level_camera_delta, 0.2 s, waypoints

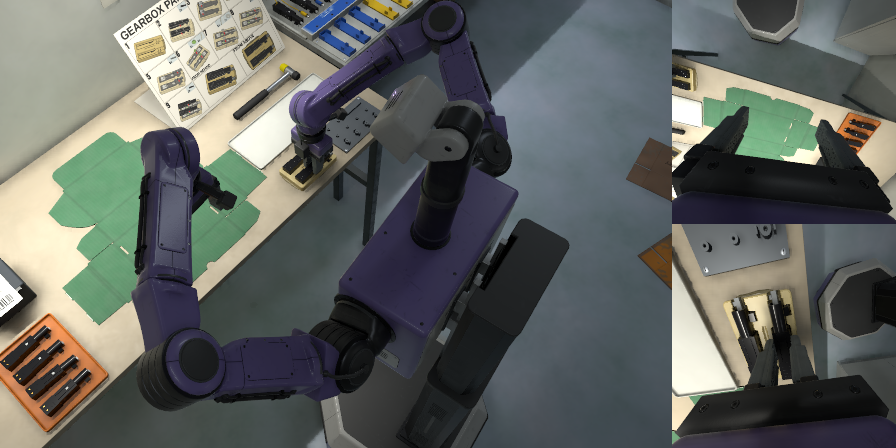R -61 1224 890, 0 100 0, 75 1 -66, 21. L -260 949 559, 0 100 0, -57 0 -82, 94. Base. Camera 1260, 0 86 50, 100 0 0

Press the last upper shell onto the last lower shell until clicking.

R500514500499500500479 L498501501500500500500 B500500500
